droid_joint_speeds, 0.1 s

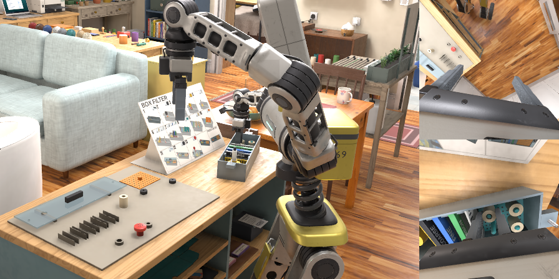R joints 111 131 -112 79 -102 82 -26, 63 -684 59, 0 0 -100, -36 -93 0, 27. L joints 154 36 -122 78 -45 111 -145, 392 242 511, 0 0 -100, 0 100 0, 110. Torso joints 448. Base. Camera 479 1409 878, -13 -93 -35, -99 12 5

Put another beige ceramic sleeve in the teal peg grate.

[0.11, 0.01, -0.04, -0.03, -0.07, 0.03, -0.02, 1.00, 0.00, -0.01, 0.00, -0.01, 0.00, 0.00, 0.00, 0.00, -0.002, 0.000, 0.000, 0.00]
